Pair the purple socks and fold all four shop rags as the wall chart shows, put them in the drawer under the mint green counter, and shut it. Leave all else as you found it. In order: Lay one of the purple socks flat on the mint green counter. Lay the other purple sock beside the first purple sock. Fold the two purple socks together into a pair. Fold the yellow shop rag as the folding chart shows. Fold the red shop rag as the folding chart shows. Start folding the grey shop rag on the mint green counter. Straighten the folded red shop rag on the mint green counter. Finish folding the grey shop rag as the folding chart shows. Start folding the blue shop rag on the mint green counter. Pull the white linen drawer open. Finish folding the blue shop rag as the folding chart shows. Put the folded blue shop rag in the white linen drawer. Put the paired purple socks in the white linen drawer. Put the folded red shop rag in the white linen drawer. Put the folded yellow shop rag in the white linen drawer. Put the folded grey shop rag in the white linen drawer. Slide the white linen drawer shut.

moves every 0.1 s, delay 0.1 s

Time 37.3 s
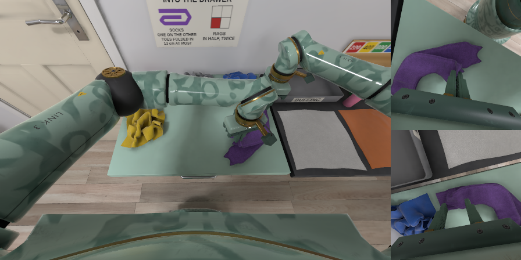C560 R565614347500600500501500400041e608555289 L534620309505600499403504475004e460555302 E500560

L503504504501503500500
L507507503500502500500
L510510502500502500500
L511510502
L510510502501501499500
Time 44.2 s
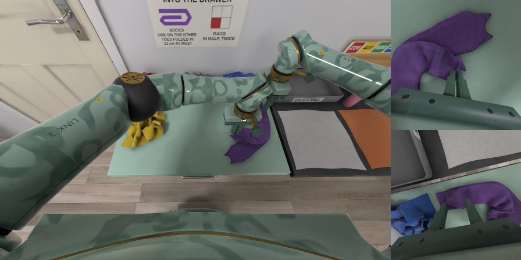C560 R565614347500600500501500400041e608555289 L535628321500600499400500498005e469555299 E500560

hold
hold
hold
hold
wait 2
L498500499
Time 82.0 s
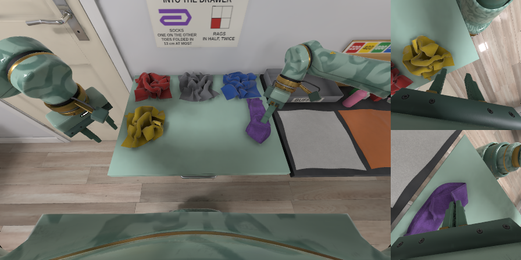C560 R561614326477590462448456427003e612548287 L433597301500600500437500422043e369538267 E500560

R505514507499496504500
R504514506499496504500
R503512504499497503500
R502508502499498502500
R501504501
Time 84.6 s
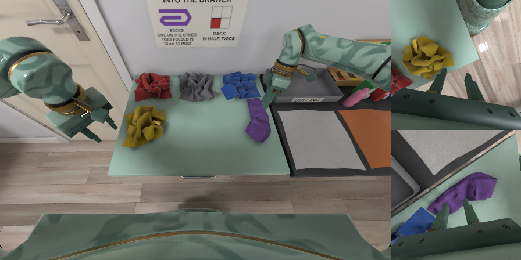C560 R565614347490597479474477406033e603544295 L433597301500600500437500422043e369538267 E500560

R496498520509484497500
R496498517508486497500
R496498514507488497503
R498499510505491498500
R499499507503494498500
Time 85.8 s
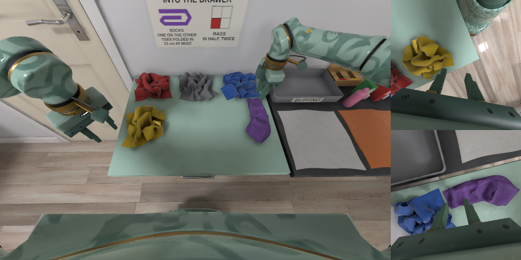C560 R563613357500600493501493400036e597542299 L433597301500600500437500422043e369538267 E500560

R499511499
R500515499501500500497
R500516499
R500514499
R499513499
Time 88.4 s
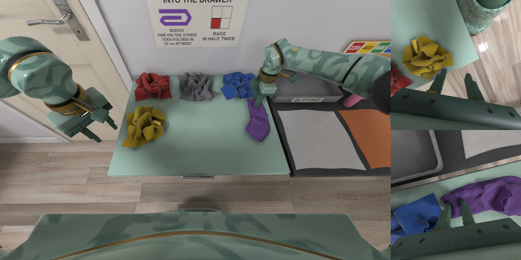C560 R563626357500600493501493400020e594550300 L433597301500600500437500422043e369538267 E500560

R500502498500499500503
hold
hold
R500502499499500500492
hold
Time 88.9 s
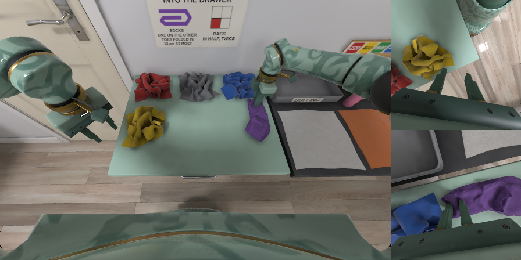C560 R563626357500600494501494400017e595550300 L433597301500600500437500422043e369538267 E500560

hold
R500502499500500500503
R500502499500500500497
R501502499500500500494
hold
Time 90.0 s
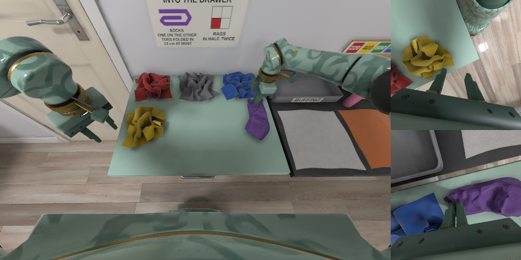C560 R563626357501600493501493400005e594550300 L433597301500600500437500422043e369538267 E500560

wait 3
R500498497
R500493496
R501487494501500500500
R500483493502500501500
R499481491504500501500
R499482489505500500500
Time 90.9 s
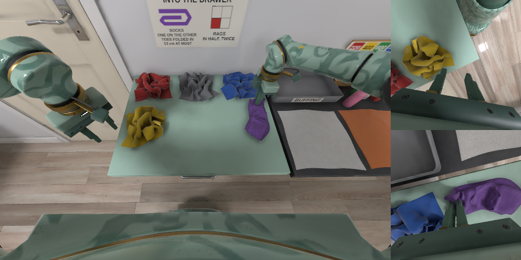C560 R563621355500600495501495400005e598547298 L433597301500600500437500423043e369538267 E500560

R499484490505500500500
R499489491505500500500
R499493495
R500497498
hold
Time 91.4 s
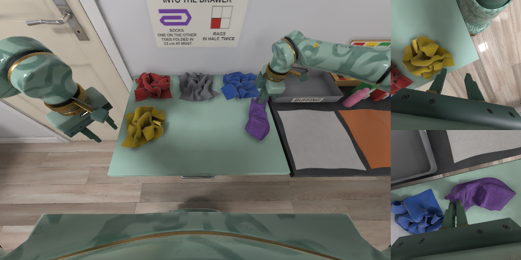C560 R562615350500600504501504400005e606543294 L433597301500600500437500422043e369538267 E500560

hold
R500496496502500500500
R499492492503500500500
R499488487505500501500
R499486483507500501500
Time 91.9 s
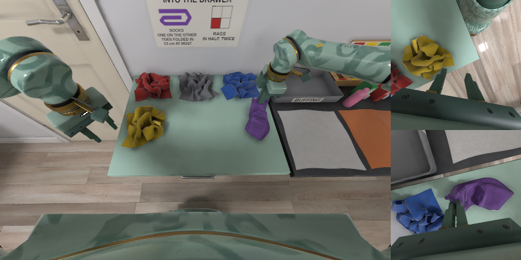C560 R562613349500600506501506400005e607542292 L433597301500600500437500422043e369538267 E500560

R498487481508500500500
R498489481508500500500
R498495483507500500500
R498499484507501500500
R498502484508501499500
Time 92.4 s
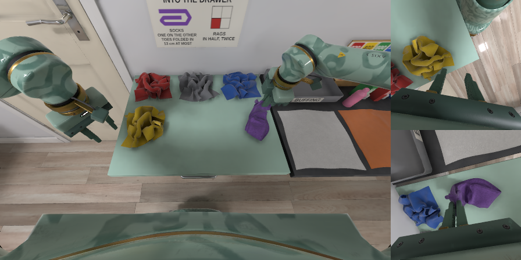C560 R562607340500598519501519402005e616540285 L433597301500600500437500423043e369538267 E500560

R499502483509501499500
R499504484508502499500
R498505485508502499500
R498508486508502499500
R498511486508502500500
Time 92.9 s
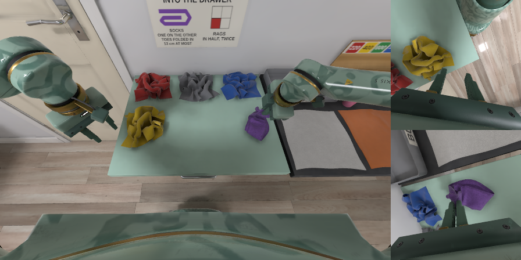C560 R561609332503594533499533406005e621542279 L433597301500600500437500422043e369538267 E500560

R498515486508502500500
R497516487508501500500e501507497
R494514490506500500500e494486511
R498510494504501500500e489465520
R503504497e490466516
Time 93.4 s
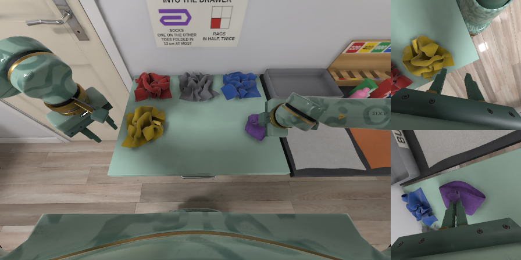C560 R559617325504589546496546411005e621544278 L433596301500600500437500422043e369538267 E500560

R504501498
hold
hold
hold
R500500499
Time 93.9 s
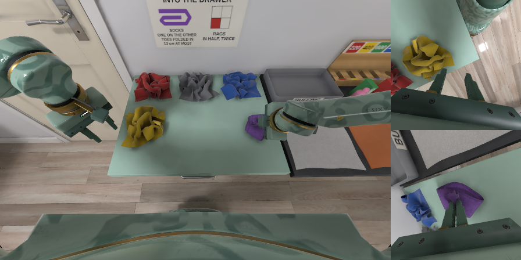C560 R560618325504588547495547412005e618535282 L433596301500600500437500423043e369538267 E500560

R500501497
R500503495499500500500
R499503494498500500500
R499503494498500500500
R499502494498500500510
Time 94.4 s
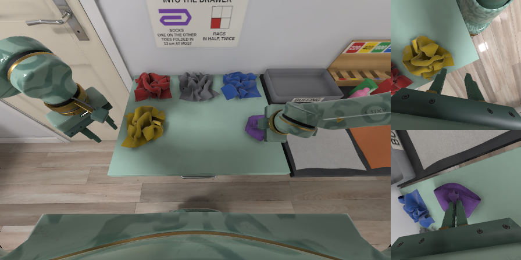C560 R560619323504589545495545411005e618536282 L433596301500600500437500422043e369538267 E500560

R500501495499500500505
R500500496500500500503
R500499495e500498500
R500499494e498494502
R500499494e494488506
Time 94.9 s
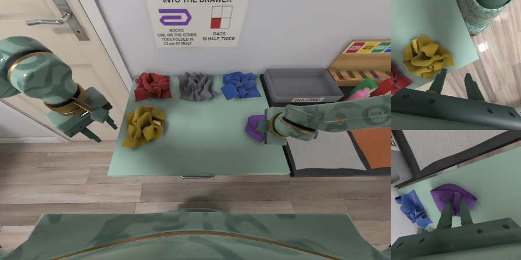C560 R560620320504590544495544410017e618536282 L433596301500600500437500422043e369538267 E500560

R500500493500500500504e491483509
R499499491e489478511
R499498488499500500500e486475512
R500498487498500500500e487480509
R500498487498500500504e492486505
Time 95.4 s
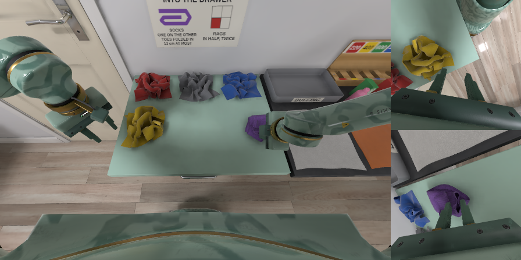C560 R559619316504590543495544410021e614527286 L433596301500600500437500422043e369538267 E500560

R499498488498500500500
R498498488497500499500
R497495488496500499500e503500498
R496491488495499499504e507502494
R495486488492497500500e508497491
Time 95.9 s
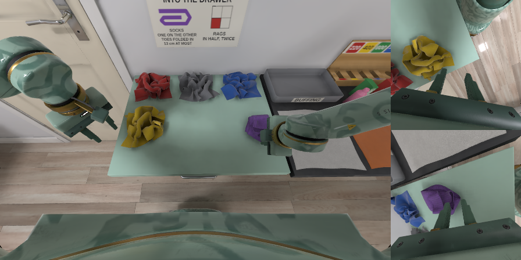C560 R558618309505592539496539408029e612523287 L433596301500600500437500422043e369538267 E500560

R494482489491495499500e506493492
R492480491491494499500e505494493
R491482492491494499503e505497495
R490485494493494499500e502499499
R488487496494493499500e498500503
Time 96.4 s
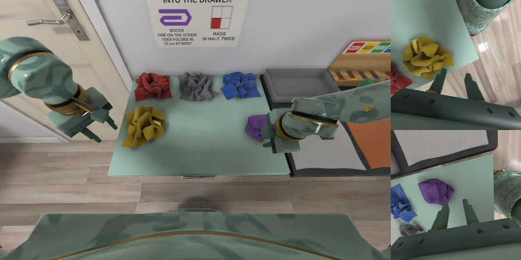C560 R555609304503597525505524403032e615521284 L433597301500600500437500422043e369538267 E500560

R483487496495492499500
R480487496495491499500
R477487496496490499500
R475488497496490499503
R473489497496489499500
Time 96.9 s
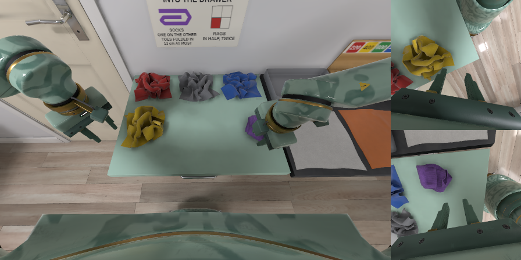C560 R545602302502599517522516404032e610518288 L433596301500600500437500422043e369538267 E500560

R473489497496489500503
R473489497496489500500
R474490497496489500500
R476491498497490500500
R478492498498491500500
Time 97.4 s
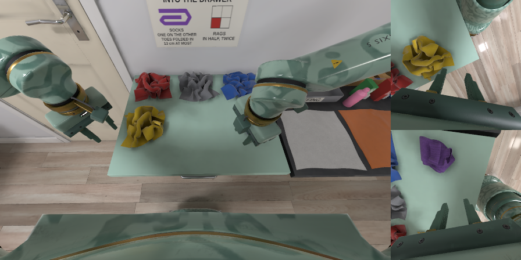C560 R531597301501599510540509409037e598514296 L433596301500600500437500422043e369538267 E500560

R481493498498493500500
R484494499498494500503
R488496499499495500500
R492498499
R497499499500499501500
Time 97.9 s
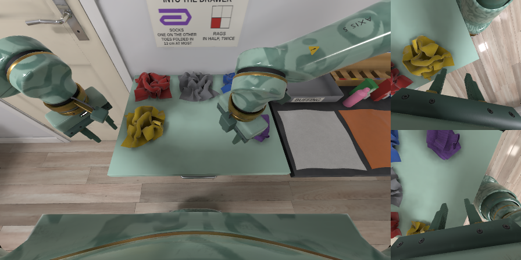C560 R523594300501600507551506414040e589512300 L433596301500600500437500423043e369538267 E500560

hold
hold
hold
R502500502
R505501504499502500500
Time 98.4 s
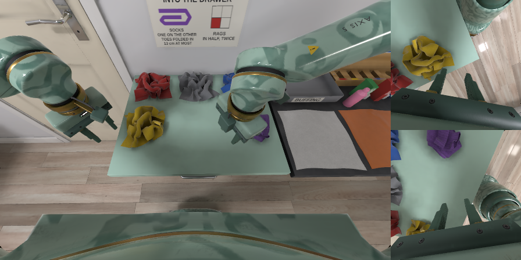C560 R523594300500600507551506414040e589512300 L433596301500600500437500422043e369538267 E500560

R510503507498504500500
R514505510498505500497
R518506513498507500500
R521507516497508500500
R525509518497509500500
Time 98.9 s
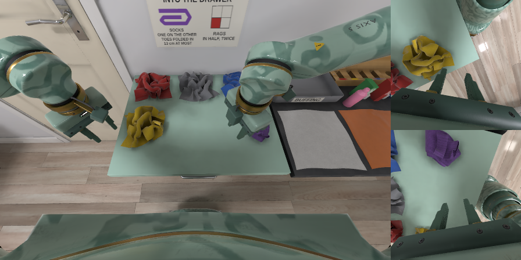C560 R529596305500600504543503410037e594514298 L433596301500600500437500422043e369538267 E500560

R527509520497510500500
R529510521496511499500
R529510522496512499500
R530510523496511499500
R530510523496511499500
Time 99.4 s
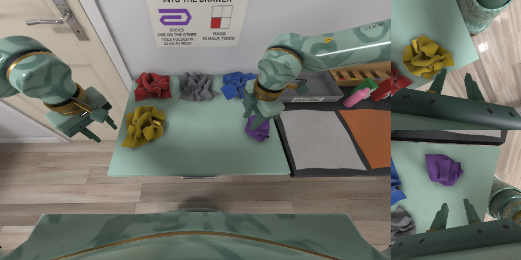C560 R543601316500600496525496403037e604518293 L433596301500600500437500422043e369538266 E500560

R529510521497511499500
R527510520497511499497
R525508519497510498497e502503499
R523508518497509498500e499502501
R519506515498507499500
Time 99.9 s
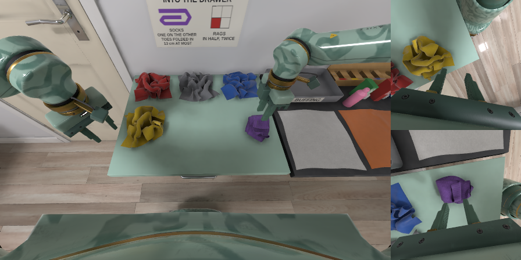C560 R557606328500599489506489401034e607522292 L433596301500600500437500423043e369539267 E500560

R516505511498506499500
R512503508499504499500
R507502506499502499500
R503501502500501500500
hold
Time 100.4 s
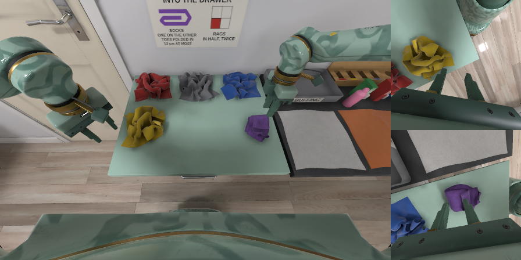C560 R563609333500599486498486401034e607524292 L433597301500600500437500422043e369539267 E500560

hold
hold
R498501497502500499497
R496503494504500500496
R495505490506500500500
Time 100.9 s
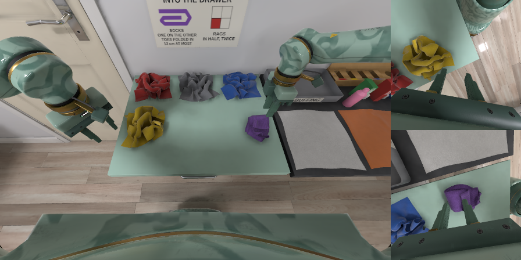C560 R563610332501599488498488401030e607524292 L433597301500600500437500422043e369538267 E500560

R494507488507500500500
R494508488507500500500
R494509490507500500500
R496509494506500501500
R498509497505500501497
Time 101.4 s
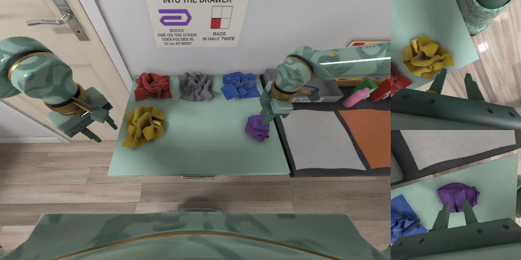C560 R560614327501600500498500400030e611526289 L433597301500600500437500422043e369538267 E500560

R499509498504500500497
R499509498503500500500
R500507498503500500500
R500504499
R500502499
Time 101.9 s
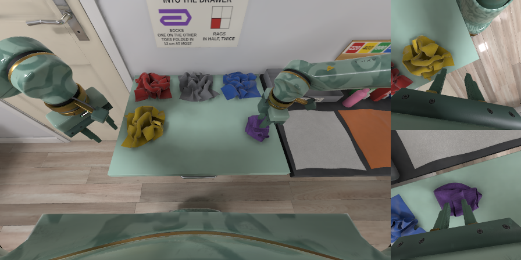C560 R560618326500600506498506400027e612528288 L433597301500600500437500422043e369539267 E500560

hold
hold
R500499500501500500490
R500499500501500500490
R500499500500500500504
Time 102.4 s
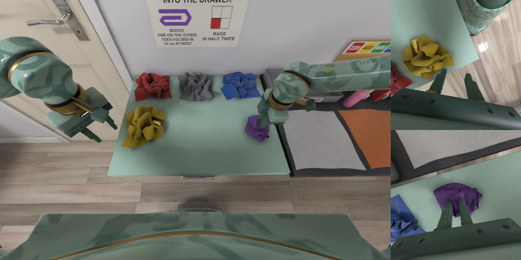C560 R560619326500600507498507400017e612529288 L433597301500600500437500422043e369538267 E500560

hold
hold
R500500499
R500500499500500500490
R500500499500500500490
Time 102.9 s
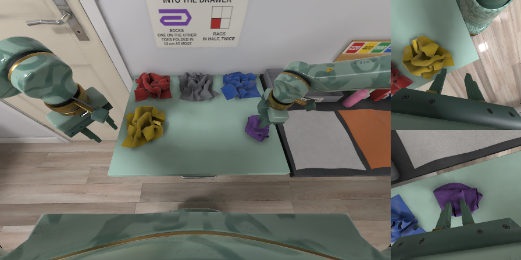C560 R560619326500600507498507400018e612529288 L433597301500600500437500422043e369538267 E500560

R500500500500500500503
hold
R500499500500500500493
hold
R500499499500500500504
